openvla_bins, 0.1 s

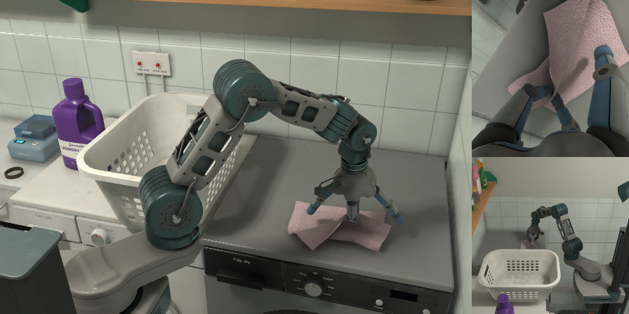R 291 145 1219, 14 78 62, 29 -63 72, 0, tips 0 -7 159, 106 0 151, 0 10 159, -107 0 151. Camera 811, -3 -86 -51

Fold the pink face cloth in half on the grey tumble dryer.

129 120 134 128 128 128 1 128 129 128 128 128 128 128 127 128 129 128 129
